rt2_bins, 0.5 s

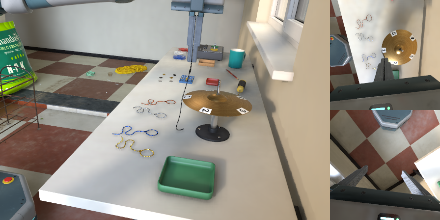R 691 -4 958, 0 0 -100, 0 100 0, 128. L 617 660 972, 0 0 -100, 67 74 0, 2. Camera 1219 159 1153, -75 53 -40, 55 83 6

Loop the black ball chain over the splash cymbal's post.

0 128 128 128 128 128 128 0 154 160 103 150 100 126 255
